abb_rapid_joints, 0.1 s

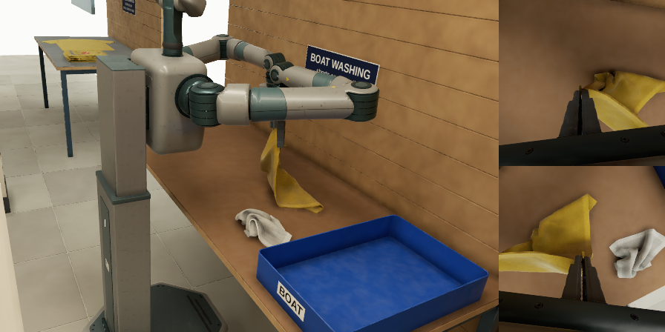R joints 97 34 -87 136 -87 92 -36, 429 -117 1052, 9 0 -100, -67 -74 -6, 4. L joints 97 32 -92 117 90 -88 101, 541 102 1042, 10 0 -99, 27 -96 3, 3. Torso joints 744. Base. Camera -459 -1356 1611, 48 78 -40, 87 -49 8
T_ROB_R: MoveAbsJ [96.5,34.0,-87.0,136.2,-86.8,92.1,-35.8], vmax, fine, tool0;
T_ROB_R: g_MoveTo 4.0;
T_ROB_L: MoveAbsJ [97.1,31.6,-92.0,117.1,90.1,-88.1,101.4], vmax, fine, tool0;
T_ROB_L: g_MoveTo 2.6;
Set_torso [743.7];
Set_base [0.0,0.0,0.0];

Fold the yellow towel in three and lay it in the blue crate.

T_ROB_R: MoveAbsJ [99.0,35.0,-86.4,134.6,-86.7,92.6,-37.3], vmax, fine, tool0;
T_ROB_R: g_MoveTo 0.0;
T_ROB_L: MoveAbsJ [99.1,33.0,-91.0,119.5,90.6,-89.1,110.5], vmax, fine, tool0;
T_ROB_L: g_MoveTo 0.3;
Set_base [0.0,0.1,0.0];
